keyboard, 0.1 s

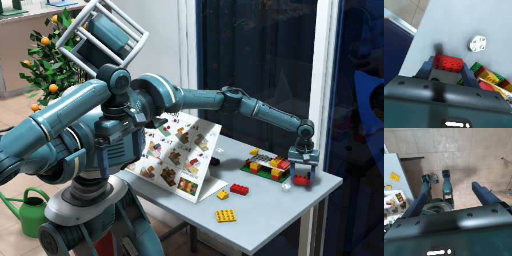R -184 552 1046, 0 100 0, -54 0 -84, 110. L 398 957 1643, 0 100 1, -93 0 36, 62. Base. Camera 988, -1 41 91, 100 3 0

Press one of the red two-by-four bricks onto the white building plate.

L> a2 r17 w2 q6 x10
